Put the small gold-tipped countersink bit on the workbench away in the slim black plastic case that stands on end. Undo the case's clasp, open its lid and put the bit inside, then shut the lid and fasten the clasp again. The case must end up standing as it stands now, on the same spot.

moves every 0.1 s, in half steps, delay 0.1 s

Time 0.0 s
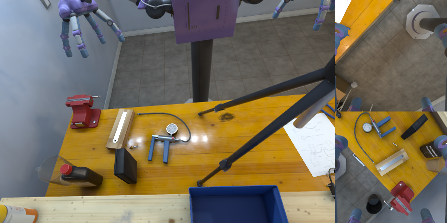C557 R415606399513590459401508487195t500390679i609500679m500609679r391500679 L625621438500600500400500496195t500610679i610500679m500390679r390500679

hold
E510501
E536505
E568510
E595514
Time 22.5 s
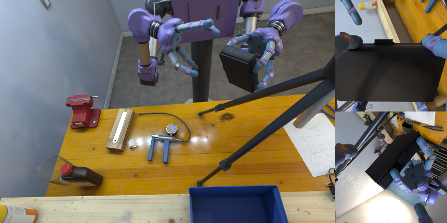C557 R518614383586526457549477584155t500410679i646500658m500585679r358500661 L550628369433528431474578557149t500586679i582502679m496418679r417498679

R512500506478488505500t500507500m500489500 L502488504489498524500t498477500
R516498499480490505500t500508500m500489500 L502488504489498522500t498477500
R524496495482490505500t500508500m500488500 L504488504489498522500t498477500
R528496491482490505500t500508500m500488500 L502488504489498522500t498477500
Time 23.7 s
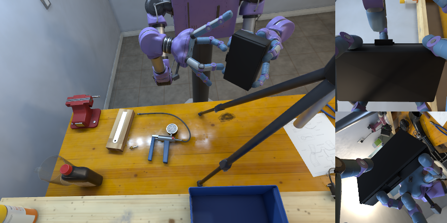C557 R533618378595511470530508595076t500445679i646500658m500541673r358500661 L551622370432492427445571543149t500586679i582502679m496418679r417498679

R500502502500500498500t500513493m500490492 Lt498477500
Rt500512489m500496496 L500498500t498477500
R500498500t500511488m500498499 Lt498477500
Rt500511490m500498499 Lt498477500
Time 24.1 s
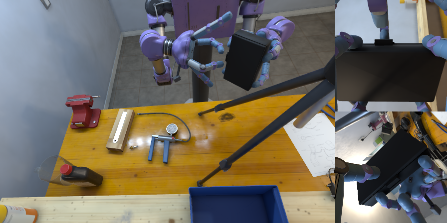C557 R533618378595510470529508595050t500461670i646500658m500531663r358500661 L551622370432492427445571543149t500586679i582502679m496418679r417498679

Rt500507498i499500501m500494497r497500497 Lt498477500
Rt500496504i500500499m500498500r496500496 Lt498477500
Rt500498500i500500499 Lt498477500
Rt500501496i501500499 Lt498477500
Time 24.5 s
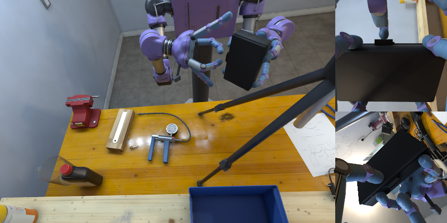C557 R533618378595510470529508595042t500466668i645500658m500528662r358500662 L551622370432492427445571543149t500586679i582502679m496418679r417498679

Lt498477500
R502500500t500504498 Lt498477500
R514502497t500502499m500500499 Lt498477500
R526502493502502502500t500502500m500501500 Lt498477500
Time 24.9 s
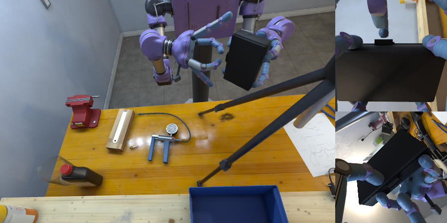C557 R533618378595510470529508595039t500470663i646500657m500528663r358500661 L551622370432492427445571543149t500586679i582502679m496418679r417498679

R532502493 Lt498477500
R528500493 Lt498477500
R524502493 Lt498477500
R520502493 Lt498477500
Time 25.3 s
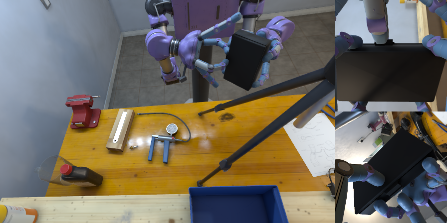C557 R539618376595511469530508595038t500471663i646500657m500529663r358500661 L551622370432492427445571543149t500586679i582502679m496418679r417498679

R512502498 Lt498477500
Lt498477500
Rm500500501 Lt498477500
Lt498477500
Rt500505500m500496501 Lt498477500
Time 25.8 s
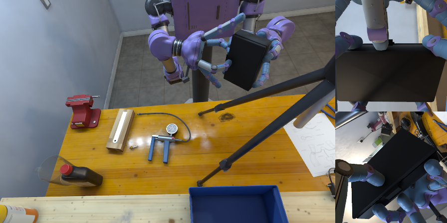C557 R541618376595511469530508595038t500471663i646500657m500529662r358500661 L551622370432492427445571544149t500586679i582502679m496418679r417498679

Lt498477500
Rt500505500m500496500 Lt498477500
Rt500505500m500495500 Lt498477500
Rt500499500 Lt498477500
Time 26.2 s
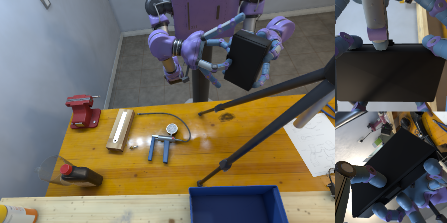C557 R541618376595511469530508595032t500476663i646500657m500527663r358500661 L551622370432492427445571544149t500586679i582502679m496417679r417498679

Rm500494500 Lt498477500
Rt500499499 Lt498477500
Rm500494500 Lt498477500
Lt498477500
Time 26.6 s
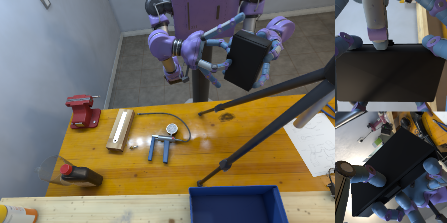C557 R541618376595511469530508595030t500474663i646500657m500523664r358500661 L551622370432492427445571544149t500586679i582502679m496417679r417498679

Rt500503498i499500501m500496497r496500496 Lt498477500
Rt500504497i496500504m500494496r498500498 Lt498477500
R500500496i494500505r499500499 Lt498477500
R496500498r499500499 Lt498477500
R492500500t500502499 Lt498477500
R492500500t500502499i496500503m500496498r498500499 Lt498477500
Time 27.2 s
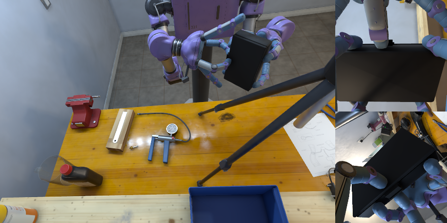C557 R541618376595511469530508595023t500477661i641500662m500520661r361500663 L551622370432492427445571544149t500586679i582502679m496417679r417498679

R492500500t500502500i495500503m500495498r499500499 Lt498477500
R492500500t500502499i495500504m500494496 Lt498477500
R492500502t500503499i496500503m500493495r502500501 Lt498477500
R490498502t500503499i497500503m500491495r504500503 Lt498477500
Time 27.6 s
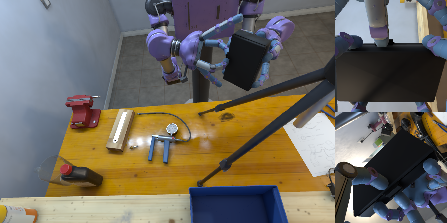C557 R539618376594511469530508595021t500479660i636500665m500521662r361500663 L551622370432492427445571543149t500586679i582502679m496417679r417498679

R490498500t500503499i496500503m500491494r506500504 Lt498477500
R490500500t500503499i496500502m500491495r506500504 Lt498477500
R492500498t500501500i499500500m500493496r505500503 Lt498477500
R492500500t500501500i499500500m501492495r503500502 Lt498477500
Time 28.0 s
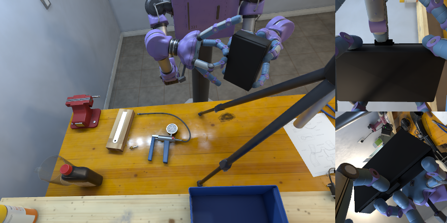C557 R538618377594511469530508595015t500483659i631500669m499518661r366500667 L551622370432492427445571543149t500586679i582502679m496417679r417498679

Rt500502500i499500501m501490494r502500502 Lt498477500
Rt500503499m501489492r502500502 Lt498477500
R496500498t500503499i498500502m501488492r503500502 Lt498477500
Rt500503499i497500501m500487491r502500501 Lt498477500
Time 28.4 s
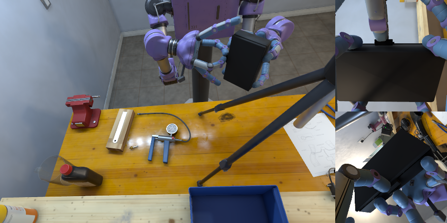C557 R537618377594511469530508595013t500485659i630500669m500518663r369500669 L551622370433492427445571543149t500586679i582502679m496417679r417498679

R500500500t500503499i497500501m500486491 L500498500500500500500t498477500
Rt500503499i497500501m500485490r502500501 Lt498477500
Rt500504499i498500501m500485490r503500502 Lt498477500
Rt500505498i498500502m500485488r504500502 Lt498477500
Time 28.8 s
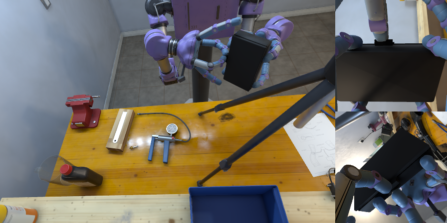C557 R537618377595511469530508595008t500487658i627500671m500516663r372500671 L551621370433492426444571543149t500586679i582502679m496417679r417498679

Rt500506497i497500502m500483487r504500502 Lt498477500
Rt500505497m500485488 Lt498477500
Rt500502499i499500500m500493496r499500500 Lt498477500
Rt500499500i502500499m500501500r497500499 Lt498477500
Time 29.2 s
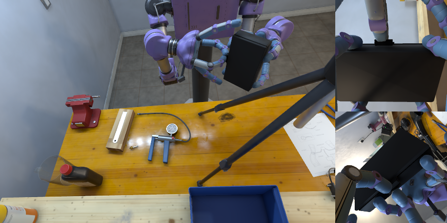C557 R537618377595511469530507595008t500488659i623500673m500516663r376500673 L551622370433492426444571542149t500586679i582502679m496417679r417498679

Rt500497500m500503500 Lt498477500
Rt500494500i502500499m500505500 Lt498477500
Rt500487502i509500495m500514499r492500495 Lt498477500
Rt500488503i514500491r488500492 Lt498477500
Rt500491503i515500489m500508500r486500489 Lt498477500
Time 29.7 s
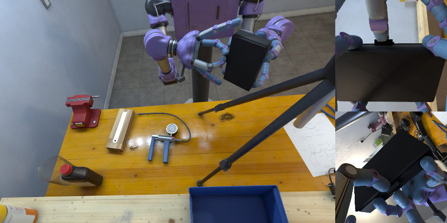C557 R537618377594511469530508595020t500481659i628500671m500521663r372500671 L551621370433492426444571543149t500586679i582502679m496417679r417498679

Rt500496502i511500491r489500491 Lt498477500
Rt500498501i507500494r492500493 Lt498477500
Ri505500496 Lt498477500
Lt498477500
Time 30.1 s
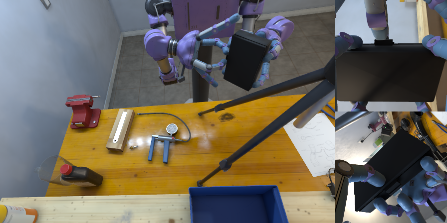C557 R537618377594511469530508595037t500472662i643500660m500529663r360500663 L551622370433492427445571543149t500586679i582502679m496417679r417498679

Rr495500496 Lt498477500
R502500498 Lt498477500
R508500496r498500498 Lt498477500
R512502494 Lt498477500
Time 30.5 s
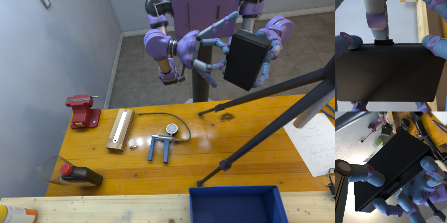C557 R537618377594511469530508595038t500472662i646500658m500529663r355500658 L551621370433492427445571543149t500586679i582502679m496417679r417498679

R512502494 Lt498477500
R512502494 Lt498477500
R512500494 Lt498477500
R508500496 Lt498477500
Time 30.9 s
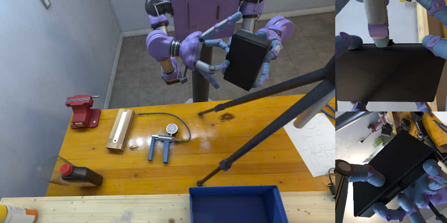C557 R540618375594511469530508595038t500472662i646500658m500529663r354500658 L551622370433492426445571543149t500586679i582502679m496417679r417498679

Lt498477500
R502500498 Lt498477500
Lt498477500
Rt500503501m500497501 Lt498477500
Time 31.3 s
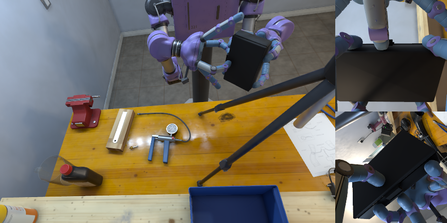C557 R541618375595511469530508595037t500472662i646500658m500529662r354500658 L551622370433492426444571543149t500586679i582502679m496417679r417498679

Rt500504501m500496501 Lt498477500
Rt500505500 Lt498477500
Rt500505500m500495500 Lt498477500
Rt500505500m499495500 Lt498477500
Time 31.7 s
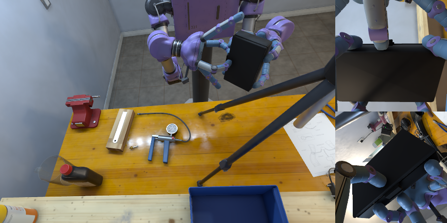C557 R541618375595511469530508595032t500476663i646500658m501527663r354500658 L551622370433492426444571543149t500586679i582502679m496417679r417498679

Rt500505500m499495500 L498498504t498477500
Rt500500499m499494500 Lt498477500
Rt500499499 Lt498477500
Rm500494500 Lt498477500
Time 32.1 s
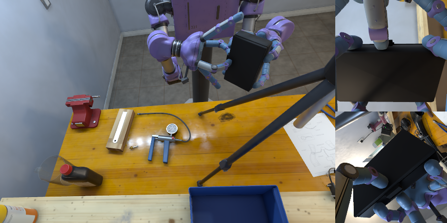C557 R541618375595511469530508595027t500479664i646500658m500526663r354500658 L551622370433492426444571543149t500586679i582502679m496417679r417498679

Rm500494500 Lt498478500m523534496
Lt498478500
Rm499494499 Lt498478499
Rm499494499 Lt498478499
Lt498478499
Rm500497499 Lt498478500
Rt500504497i499500501m500495496r502500501 Lt498478500
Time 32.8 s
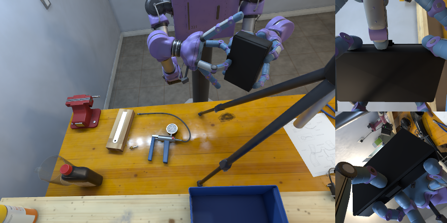C557 R541618375595511470530508595024t500477663i646500658m500521663r354500658 L551622369433492426444571543149t500585679i582501680m496417679r417498679

Ri497500502m500495497r504500504 Lt498478500
Rt500504497i496500503m500494497r506500505 Lt498478500
Rt500504498i496500503r507500506 Lt498478500
Ri493500506m500493498r504500503 Lt498478500
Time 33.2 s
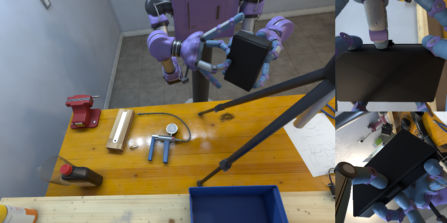C557 R541618375595511469530508595023t500478662i642500661m500521661r359500662 L551622369433492426444571543149t500586679i582501680m496417679r417498679

Rt500505497i493500505m500492497r499500499 Lt498478500
Ri492500506 Lt498478500
R502502496502494502500t500506496m500491495r497500498 Lt498478500
R500502496502488502500i496500503m500490495 Lt498478500
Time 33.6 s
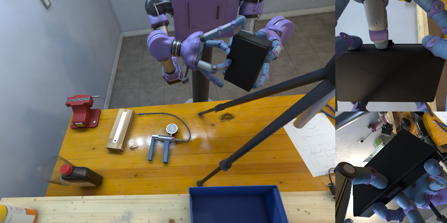C557 R541618375595511470530508595022t500478662i634500667m500520661r365500667 L551622370433492426444571543149t500586679i582501679m496417679r417498679

R498502496502486502500t500507496i496500503r498500499 Lt498478500
R498500498500484500500t500507496i496500503m500488493 Lt498478500
R498500498500482500500i497500502m500487492r502500501 Lt498477500
R496500498502482502500t500507496m500485490 Lt498477500
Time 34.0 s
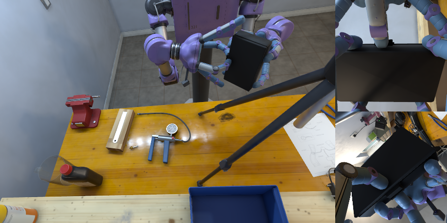C557 R540618375597511480519507598023t500479662i630500670m500522663r364500666 L551622370433492426444571543149t500586679i582502679m496417679r417498679

R498500498502488502500m500483488 Lt498477500
Rt500508495i498500501m500482487r498500498 Lt498477500
Ri497500501m500481485r497500498 Lt498477500
Lt498477499
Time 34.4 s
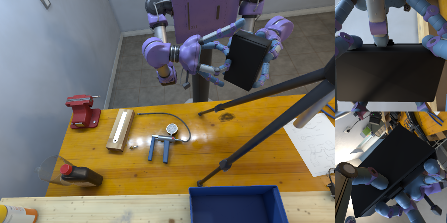C557 R540618375598512486513506599023t500479661i627500671m500522664r371500671 L551622370433492426444571542149t500586679i582502680m496417679r417498679

R498502500t500509495i496500502m500479484r496500497 Lt498477499
Ri496500502m500479483r498500499 Lt498477500
R496500498i495500503m500478482 Lt498477500
R494500496 Lt498477500
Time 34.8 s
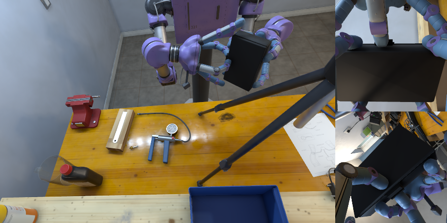C557 R540618375598512486513506599023t500479661i623500673m500522664r369500670 L551622370434492426444571542149t500586679i582502680m496417679r417498679

R492500496t500510494i496500502m500476481r501500500 Lt498477499
R492500496i496500502m500475479r502500501 Lt498477499
R492500496r504500502 Lt498477499
Ri497500501r506500504 Lt498477499
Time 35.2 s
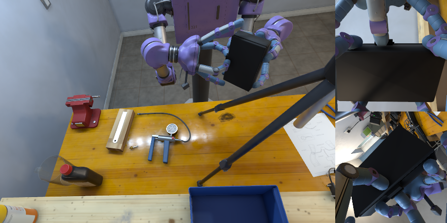C557 R539618375598512486513506599022t500481661i618500676m500523664r370500670 L551622369434492425444571542149t500586679i582502680m496417679r417498679

Lt498477499
Rt500508495m501474478r506500503 Lt498477499
Rm501474477r502500501 Lt498477499
Lt498477499
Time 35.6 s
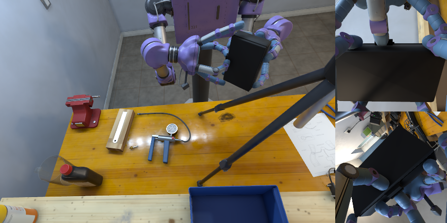C557 R539618374598512486513506599022t500481661i616500677m500523664r378500675 L551622369434492425444571542149t500586679i582502680m496417680r417498679

R494500496r502500501 Lt498477499
R492500494 Lt498477499
R490500492t500507496r502500501 Lt498477499
R488498492r502500501 Lt498477499
R488498492 Lt498477499
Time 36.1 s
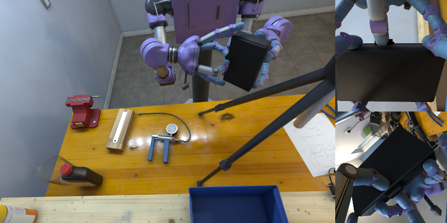C557 R538618374598512486513506599021t500482661i616500677m499523665r379500675 L551622369435492425444571542149t500586679i582502680m496417680r417498679

R488500492t500505498m501473475 Lt498477499
R492502490t500503499m501477480r501500500 Lt498477499
Rt500501500m501476478r501500500 Lt498477499
Rr501500500 Lt498477499
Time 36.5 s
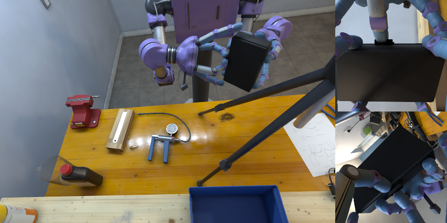C557 R537618374598512487513506599015t500486659i616500677m499521663r380500676 L551622369435492424443571542149t500586679i582502680m496417679r417498679

Rr503500501 Lt498477499
Rm501479482 Lt498477499
R498502496t500500501m501490493r501500500 Lt498477499
R500502502t500499500m500501500r498500499 Lt498477499
R502502504t500497500m500503500 Lt498477499
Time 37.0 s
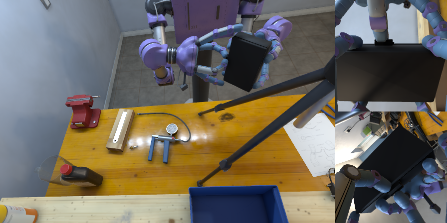C557 R537618374598512487512506599015t500486660i616500677m499521663r384500677 L551622369435492424443571542149t500586679i582502680m496417679r417498679

R506502506t500495500m501505500 Lt498477499
R508502506500496500500t500486502i512500494m502511499r488500494 Lt498477499
R510500504500494500500t500487502i517500491m502512499r481500489 Lt498477499
R508500500500492500500t500490502i517500490m501509499r481500488 Lt498477499
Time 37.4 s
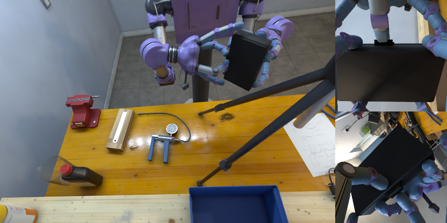C557 R539618375599512488511506599033t500476661i621500674m500529663r376500673 L551621370433492426444571543149t500586679i582502680m496417680r417498679

R510498498500492500500t500495501i516500489m500501500r485500489 Lt498477499
R508500498500492502500t500498501i513500490r490500492 Lt498477499
R508500498500490502500i510500493r493500494 Lt498477499
R506500498t500499501i506500495 Lt498477499
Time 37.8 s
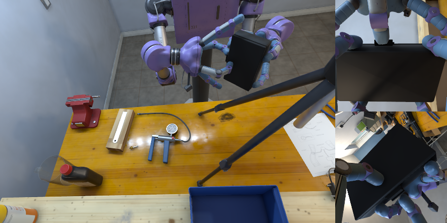C557 R540618375599513494505506600044t500469662i641500662m500533663r357500660 L551622370433492426444571543149t500586679i582502680m496417680r417498679

Ri503500497 Lt498477500
Rr499500499 Lt498477500
Ri505500496 Lt498477499
Rt500504500i505500496m500497500 Lt498477499
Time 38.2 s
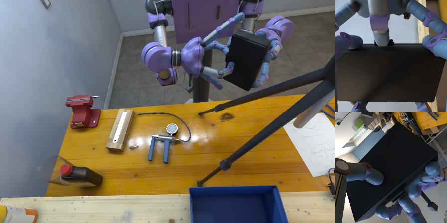C557 R541618375599513496503506600044t500468663i641500662m500532663r355500658 L551622370433492427445571543149t500586679i582502680m496417680r417498679

Rt500506500m500495500 Lt498477499
Lt498477500
Rt500505500m500495500 Lt498477500
Rt500505500m500495500 Lt498477499
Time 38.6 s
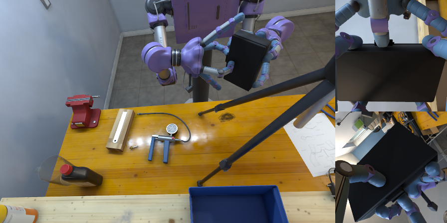C557 R541618375599513496503506600035t500474663i646500658m500528663r355500658 L551622370433492427445571543149t500586679i582502680m496417680r417498679

Rt500500499m500499500 Lt498477499
Rt500504497i499500501m500493496r502500502 Lt498477500
Rt500508493i496500504m500485489r507500506 Lt498477500
Rt500513491i492500507m500479485r508500506 Lt498477499
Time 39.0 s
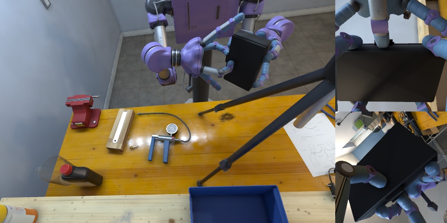C557 R541618375599513496503506600031t500476662i645500658m500526663r355500658 L551622370433492426444571543149t500586679i582502680m496417680r417498679

Ri491500507r508500506 Lt498477499
Rt500511494i492500506m500480485r508500506 Lt498477500
Rt500510495i492500506m500479485r508500505 Lt498477500
Ri492500505r508500505 Lt498477500
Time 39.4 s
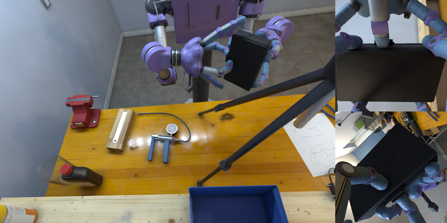C557 R541618375599513495504506600027t500479660i635500666m500525662r365500666 L551622370433492426444571542149t500586679i582502680m496417679r417498679

Ri492500505r508500505 Lt498477499
R500498498t500509495i493500504r508500505 Lt498477499
R498498494i493500504m500479484r508500505 Lt498477500
R498500492i493500504r509500504 Lt498477500
